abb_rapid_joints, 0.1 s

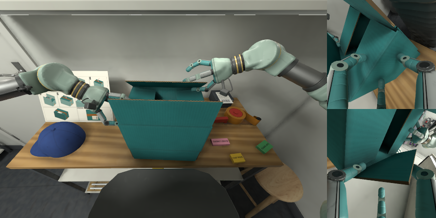R joints 89 54 -74 105 -76 57 134, 533 -109 1119, 25 83 -49, 12 48 87, 82, tips 0 -49 147, 45 23 146, -41 24 147. L joints 102 63 -100 117 -64 60 173, 422 145 1040, -1 -77 -64, -86 33 -38, 79, tips 0 48 147, 40 -23 147, -41 -24 147. Torso joints 338. Base. Head 0 45. Camera 106 0 1375, 71 0 -71, 0 -100 0
T_ROB_R: MoveAbsJ [89.0,54.2,-74.2,104.9,-76.3,57.1,134.2], vmax, fine, tool0;
T_ROB_R: g_MoveTo 81.7;
T_ROB_R: Set_thumb [0.0,-48.5,146.7];
T_ROB_R: Set_index [44.6,22.7,146.4];
T_ROB_R: Set_middle [-41.4,24.1,146.6];
T_ROB_L: MoveAbsJ [102.2,63.3,-99.9,116.6,-64.0,60.1,172.5], vmax, fine, tool0;
T_ROB_L: g_MoveTo 78.7;
T_ROB_L: Set_thumb [0.0,48.1,147.2];
T_ROB_L: Set_index [40.1,-22.8,146.5];
T_ROB_L: Set_middle [-41.3,-24.2,146.5];
Set_torso [338.2];
Set_base [0.0,0.0,0.0];
Set_head [0.0,44.8];

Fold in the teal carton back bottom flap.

T_ROB_R: MoveAbsJ [89.1,51.9,-74.8,98.2,-71.8,61.3,141.8], vmax, fine, tool0;
T_ROB_R: g_MoveTo 87.5;
T_ROB_R: Set_thumb [0.0,-49.8,147.0];
T_ROB_R: Set_index [53.9,21.7,145.9];
T_ROB_R: Set_middle [-41.1,24.4,146.9];
T_ROB_L: MoveAbsJ [102.0,63.4,-100.1,116.6,-64.3,59.6,172.9], vmax, fine, tool0;
T_ROB_L: g_MoveTo 63.5;
T_ROB_L: Set_thumb [0.0,46.9,147.3];
T_ROB_L: Set_index [26.1,-17.7,144.5];
T_ROB_L: Set_middle [-40.9,-24.7,146.5];
Set_head [0.1,44.8];
